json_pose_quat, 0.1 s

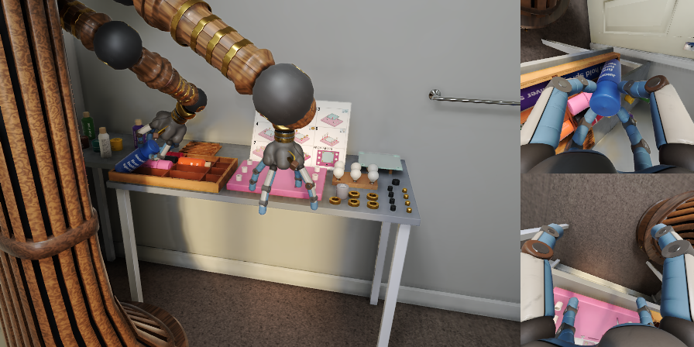R 410 -458 95, 0 0 -100, 0 100 0, 195, tips 0 -110 179, 109 0 179, 0 109 179, -109 0 179. L 400 99 140, -11 71 -70, -85 29 43, 60, tips 0 40 178, 40 0 178, 1 -40 178, -38 1 177. Base. Camera -559 -1001 653, 77 50 -40, 55 -84 2
{"right": {"position": [0.410, -0.458, 0.095], "rotation": [0.001, 0.000, -1.000, -0.001], "gripper": 0.195, "thumb": [0.000, -0.110, 0.179], "index": [0.109, 0.000, 0.179], "middle": [0.000, 0.109, 0.179], "ring": [-0.109, 0.000, 0.179]}, "left": {"position": [0.400, 0.099, 0.140], "rotation": [0.145, -0.473, 0.791, 0.359], "gripper": 0.060, "thumb": [0.000, 0.040, 0.178], "index": [0.040, 0.000, 0.178], "middle": [0.001, -0.040, 0.178], "ring": [-0.038, 0.001, 0.177]}, "base": [0.000, 0.000, 0.000]}

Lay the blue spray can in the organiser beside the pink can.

{"right": {"position": [0.409, -0.458, 0.095], "rotation": [0.001, 0.000, -1.000, 0.000]}, "left": {"position": [0.403, 0.091, 0.131], "rotation": [0.110, -0.490, 0.783, 0.367], "index": [0.039, 0.000, 0.178], "middle": [0.001, -0.039, 0.178]}}
